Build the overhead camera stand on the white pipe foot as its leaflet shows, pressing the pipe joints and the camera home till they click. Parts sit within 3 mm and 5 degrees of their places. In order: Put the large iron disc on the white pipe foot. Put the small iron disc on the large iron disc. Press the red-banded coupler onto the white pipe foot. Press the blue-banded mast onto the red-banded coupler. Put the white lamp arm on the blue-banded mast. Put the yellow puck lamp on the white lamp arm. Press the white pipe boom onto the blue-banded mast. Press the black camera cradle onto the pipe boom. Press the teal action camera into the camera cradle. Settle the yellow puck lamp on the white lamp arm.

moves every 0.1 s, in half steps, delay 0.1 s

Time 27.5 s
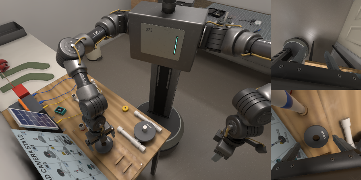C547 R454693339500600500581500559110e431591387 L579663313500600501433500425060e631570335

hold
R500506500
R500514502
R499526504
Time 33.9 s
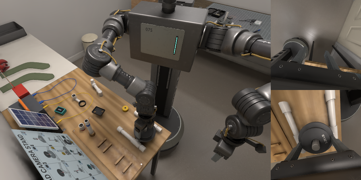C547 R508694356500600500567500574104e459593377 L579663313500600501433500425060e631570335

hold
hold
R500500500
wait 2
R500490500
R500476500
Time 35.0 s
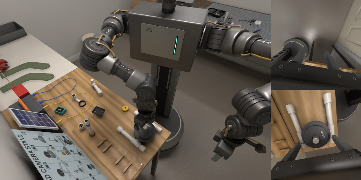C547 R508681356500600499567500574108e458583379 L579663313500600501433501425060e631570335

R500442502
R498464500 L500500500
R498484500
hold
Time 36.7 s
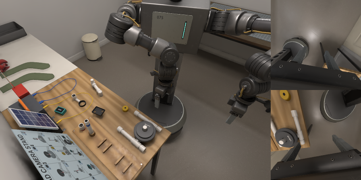C547 R534671392500600499559501581108e481577409 L609663357500600500441500419060e658570382

hold
hold
hold
L501496506498500500500
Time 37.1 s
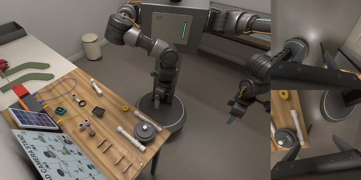C547 R533672390500600500559500581108e480577409 L608663355500600501441501419060e658570382

hold
L498500498
hold
hold
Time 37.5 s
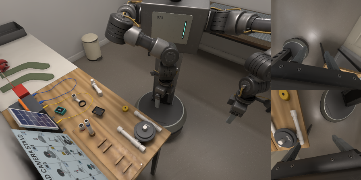C547 R533672390500600500559500581108e481577409 L608663355500600500441500419060e658570382

hold
R493500495500500500460
R482502486500500500460
R465504471500500500460
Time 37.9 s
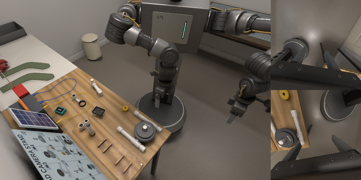C547 R532672389500600500559500581090e479577409 L608663355500600500441500419060e658570382

R448506455500500500462
R428508439500502500500
R414510428
R402510418e464506505
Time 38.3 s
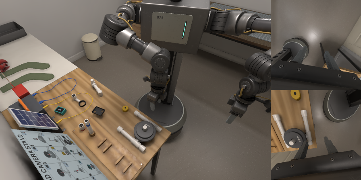C547 R518674378500600500560500580052e472579410 L608663355500600500441500419060e658570382

R397510413e477506504
R395510410e488514500
R397512413500502500500e501522496
R399512413
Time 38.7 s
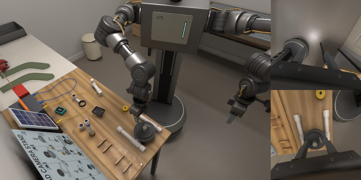C547 R497676360501600501560499580052e470582410 L608663355500600500441500419060e658570382

R396512415498502502500
R394512428498502502500
R392514447
R389514472e505558497
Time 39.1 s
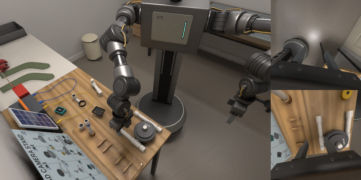C547 R475679345501600500561499579052e475592408 L608663355500600500441500419060e658570382

R389514497e471538504
R383516524500502502500e426504512
R377516543e400490523
R377516556500502500500e390498532
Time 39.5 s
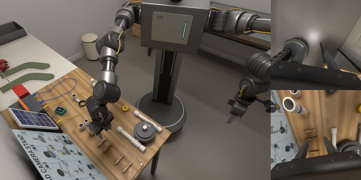C547 R451682348500600500561500579052e463595410 L608663355500600500441500419060e658570382

R380516560500502500500e395502539
R389518558500502500500e407508539
R400518552e424510536
R418524545e444518528
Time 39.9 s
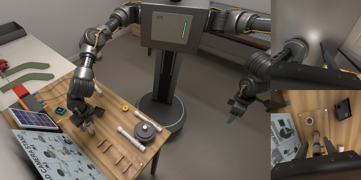C547 R428685360500600500562500578052e444597418 L608663355500600500441500419060e658570382

R437520533
R464516519
R482514511
R493508505
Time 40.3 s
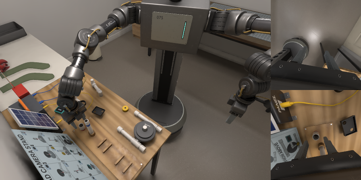C547 R419689365500600500562500578052e438599421 L608663355500600500441500419060e658570382

hold
R500500500
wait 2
R500504500
R502510500
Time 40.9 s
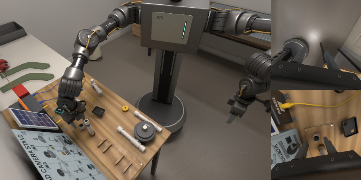C547 R419690365500600500562500578052e438600421 L608663355500600500441500419060e658570382

R502522500
R500532500
R500540502
R500540502
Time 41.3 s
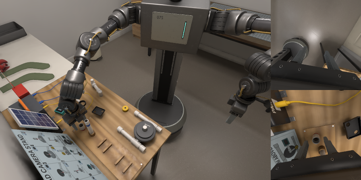C547 R419697365500600500562500578052e440605421 L608663355500600500441500419060e658570382

R500532500
R500522500
hold
hold
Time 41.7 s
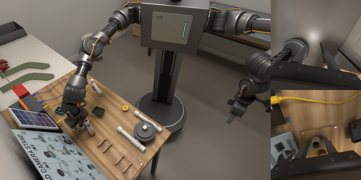C547 R419701365500600500562500578052e442609420 L608663355500600500441500419060e658570382

hold
R500500500500502500460
R500500500500502500460
R500500500500500500460
R500498500500500500460
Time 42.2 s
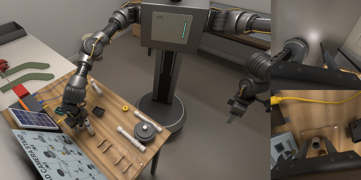C547 R419701365500600500563500578042e442609420 L608663355500600500441500419060e658570382

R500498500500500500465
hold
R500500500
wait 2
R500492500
